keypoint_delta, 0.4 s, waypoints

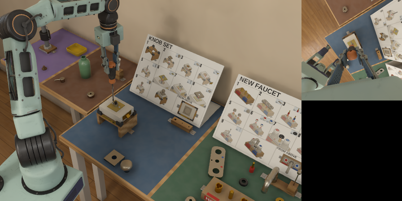R -152 856 1172, -1 100 -1, 78 2 63, 31. Base. Camera 1963, 1 66 75, 100 -1 0

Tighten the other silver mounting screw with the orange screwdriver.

R494500497542501512460500488
